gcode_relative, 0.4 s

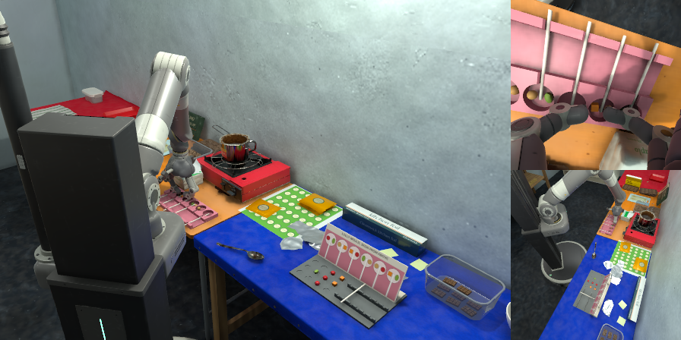R 634 98 23, 3 6 -100, 43 90 7, 19, tips 0 -22 158, 30 124 157, 0 20 161, -30 122 160. Base. Camera -798 -481 917, 87 17 -46, 18 -98 -1

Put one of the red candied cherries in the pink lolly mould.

G91 G1 X-7.1 Y-10.6 Z22.6 A0.0 B0.0 C0.0 S21.1
M100 (ring) 0.0 -1.2 0.8
